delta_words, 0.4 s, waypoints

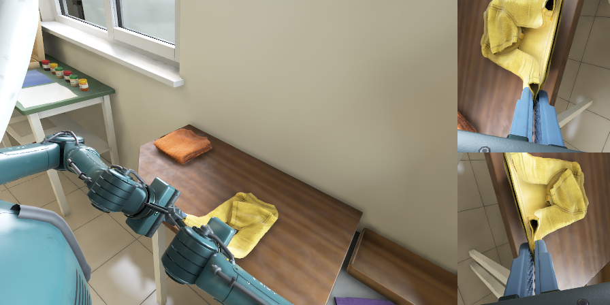R 38 483 341, 26 75 60, 46 -65 61, 5. L -60 483 417, 49 76 43, -46 64 -61, 4. Base. Camera 614, 7 56 83, 99 -12 0

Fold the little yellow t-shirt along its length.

R right 27 up 17 away 35 tipnear 10 tipleft 7 open 1 L right 26 up 18 away 34 tipnear 10 tipleft 7 open 1 B500500500
